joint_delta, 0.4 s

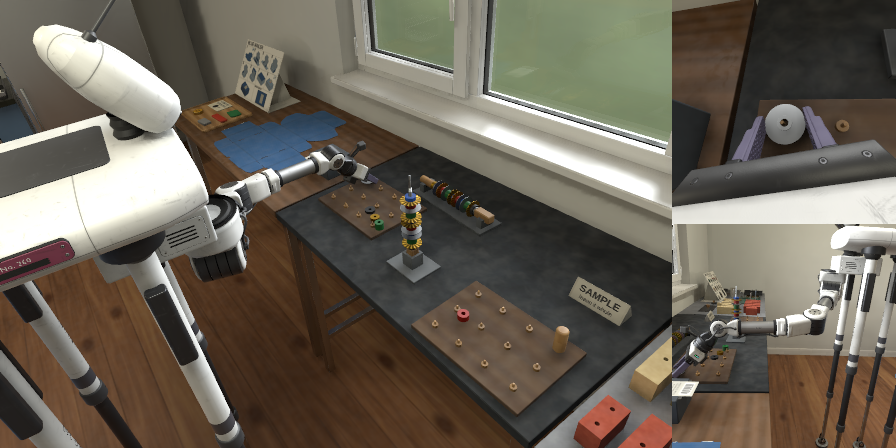R joints -76 76 88 69 116 43 -17, 862 456 30, 67 22 -71, 32 -95 1, 52. Torso joints 690. Base. Camera 167 -838 902, 31 75 -58, 88 -47 -13

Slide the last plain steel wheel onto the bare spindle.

R484532486547491540477496 B500500500
